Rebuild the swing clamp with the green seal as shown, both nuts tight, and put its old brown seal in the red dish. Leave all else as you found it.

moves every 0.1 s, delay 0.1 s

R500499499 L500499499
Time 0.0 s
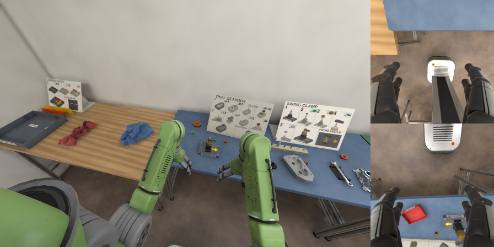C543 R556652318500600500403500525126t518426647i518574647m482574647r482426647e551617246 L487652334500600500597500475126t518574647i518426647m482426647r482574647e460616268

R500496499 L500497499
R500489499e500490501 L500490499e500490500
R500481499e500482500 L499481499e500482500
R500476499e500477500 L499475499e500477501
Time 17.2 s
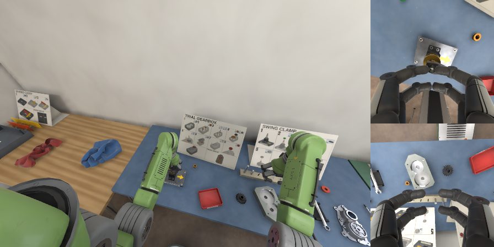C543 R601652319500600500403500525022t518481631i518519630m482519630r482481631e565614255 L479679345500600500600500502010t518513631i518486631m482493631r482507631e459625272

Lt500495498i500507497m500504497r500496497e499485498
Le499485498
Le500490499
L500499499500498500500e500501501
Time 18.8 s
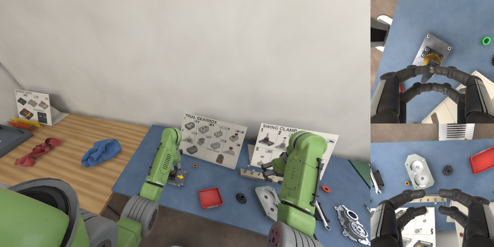C543 R601651319500600500403500525022t518481631i518519630m482519630r482481631e565613255 L483677351500600500467500594008t518511630i518487631m482494629r482506629e462630279

L495500506500441500500
L494500505501441500500
L493500504501442500500e499504502
L493500502500442500500
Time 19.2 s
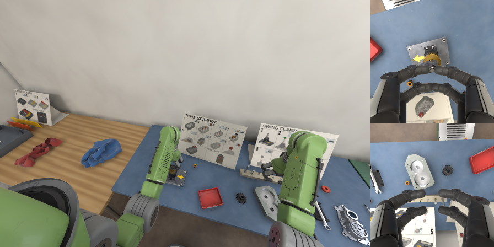C543 R601651319500600500403500525022t518481631i518519630m482519630r482481631e565613255 L481677354500600500408500539008t518511630i518488631m482494629r482506629e462633281

L492500501500442500500
L492500499500441500500
L492500497501441500500
L493500495501441500500
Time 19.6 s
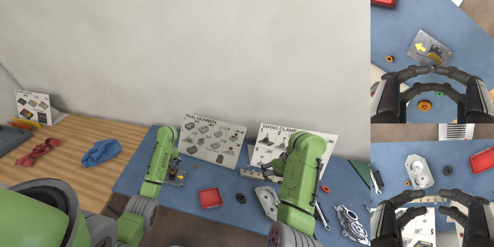C543 R601652319500600500403500525022t518481631i518519630m482519630r482481631e565613255 L478678354500600500409500460008t518512630i518488630m482494629r482506629e461635282

L494500494500441500500
L495501493500441500500
L497501492500442500500e498505495
L499501491500442500500e499501493
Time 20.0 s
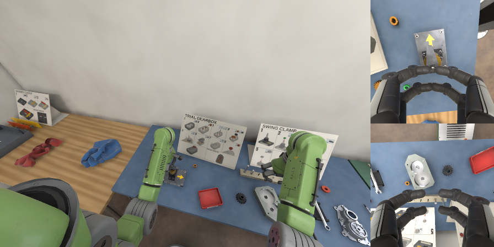C543 R601652319500600500403500525022t518481631i518519630m482519630r482481631e565613255 L475678351500600500468500405008t518512630i518489630m482494629r482506629e460639280

L501501491500441500500e499502493
L502500491500443500500t500495498i500506497m500505497r500495497
L503501493500457500500t500498499i500502499m500502499r500498499
L502501496500473501500t500501500i500499500m500499500r500501500
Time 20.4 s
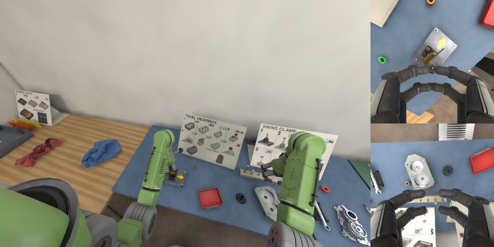C543 R601652319500600500403500525022t518481631i518519630m482519630r482481631e565614255 L475678348501600500545500411008t518512630i518488631m482494629r482506629e459641277

L501501498500487501500t500502500
L500500499500496500500t500503500i500498500m500498500r500502500
Lt500503500i500497500m500498500r500502500
Lt500506500i500494500m500493500r500507500
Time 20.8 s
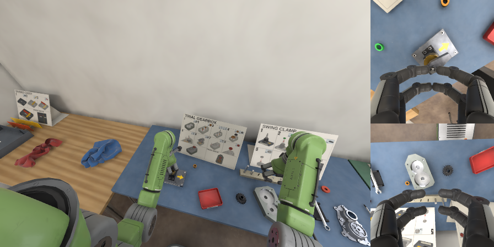C543 R601652318500600500403500525022t518481631i518519630m482519630r482481631e564613254 L476678347500600500559500419011t518514630i518487630m482492629r482508630e459642276

Lt500504500m500491500r500509500
Lm500492501
L499499498i500499500r500505501
L499499498t500500501
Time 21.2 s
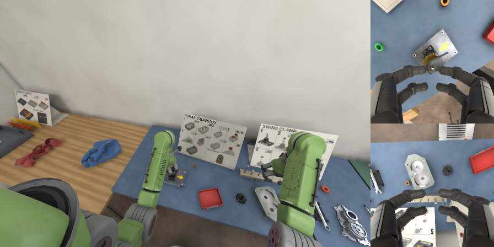C543 R601652318500600500403500525022t518481631i518519630m482519630r482481631e565613254 L476678347500600500559500419021t518519630i518482630m482484630r482516630e459642276

hold
Lm500499500
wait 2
L498499501500514500500
L497499503500529500500
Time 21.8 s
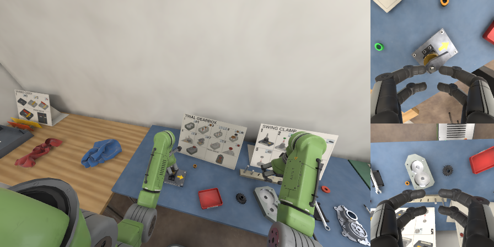C543 R601652318500600500403500525022t518481631i518519630m482519630r482481631e565613254 L476678347500600500558500418021t518519631i518482630m482482630r482518631e459642276

L497499505500543500500
L498500507500552500500
L500500508500557500500
L501499508500558500500
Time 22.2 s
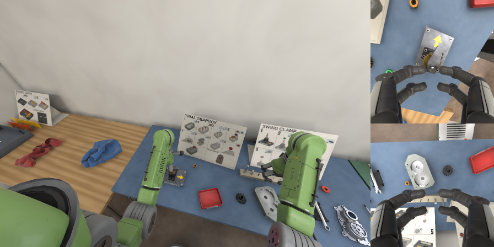C543 R601652318500600500403500525022t518481631i518519630m482519630r482481631e565613254 L475678350500600500497500400021t518519631i518482630m482482630r482518631e459640277

L503499507500558500500
L504499506501558500500
L506499505501558500500
L507499504500558500500
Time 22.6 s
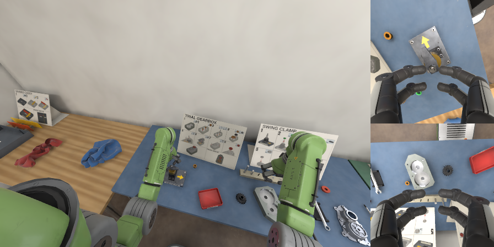C543 R601652318500600500403500525022t518481631i518519630m482519630r482481631e564613254 L476678353500600500425500434021t518519631i518482630m482482630r482518631e460636280

L508500502500558500500
L508500500500558500500
L508500498500558500500
L508499497500558500500
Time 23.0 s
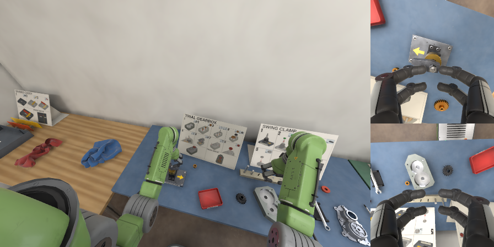C543 R601652318500600500403500525022t518481631i518519630m482519630r482481631e564613254 L480678354500600500401500511021t518519631i518482630m482482630r482518631e461633281

L508499495500558499500
L506499493500558500500
L505499492500558500500
L504500491500558500500
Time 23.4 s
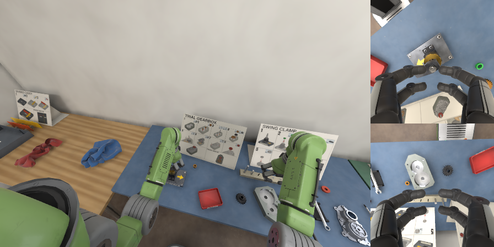C543 R601652318500600500403500525022t518481631i518519630m482519630r482481631e564613254 L483678352500600500441500581021t518519631i518482630m482482630r482518631e461631279

L502500491500558500500
L500499490500558499500
L498499490500557500500
L496500491500557500500
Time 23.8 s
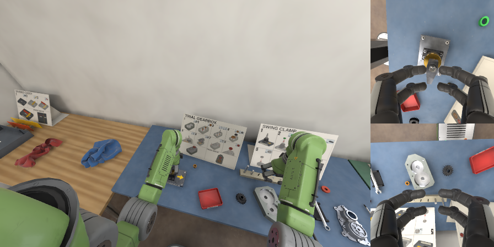C543 R601652318500600500403500525022t518481631i518519630m482519630r482481631e564613254 L483678348500600500519500598021t518519631i518482630m482482630r482518631e461628276

L495500492500558500500
L494500493500558500500
L492500494500558500500
L492500495500555500500t500497500i500503500m500502500r500497500
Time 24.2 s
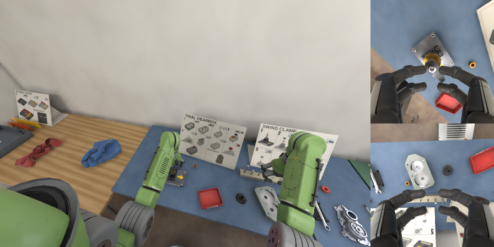C543 R601652318500600500403500525022t518481631i518519630m482519630r482481631e564613255 L482678346500600500585500553021t518519631i518482630m482482630r482518631e460625272

L493499497500542500500t500494500i500505500m500505500r500495500
L496499498500526500500r500495500
L497499499500512500500t500496500i500505500m500505500r500495500
Lt500497500i500505500m500505500r500495500
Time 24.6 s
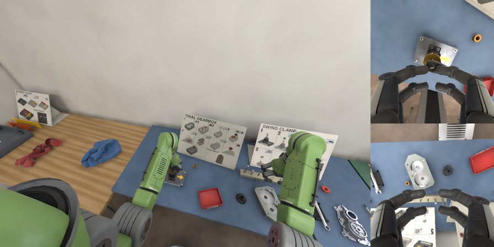C543 R601652319500600500403500525022t518481631i518519630m482519630r482481631e565613255 L479678345500600500600500503011t518513631i518486630m482486630r482513631e459623271

Lt500500499i500505500m500505500r500495500
L500500499500500500500t500502499i500499500m500505500r500495500
Lm500505500r500495500
Lm500505500r500496500
